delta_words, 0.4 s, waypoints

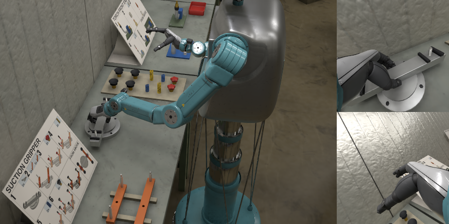R -64 1068 1864, -95 9 -30, -31 -38 87, 96, tips 15 -12 123, 21 106 124, 4 106 125. L -281 1278 1519, 2 93 38, 100 0 -7, 33, tips 14 -23 124, 23 -71 126, 7 -71 126. Base. Camera 2167, 1 63 78, 100 -1 0

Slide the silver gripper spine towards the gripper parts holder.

R right 1 L right 99 up 1 away 35 close 15t505464486i498523493m499522492 B500500500
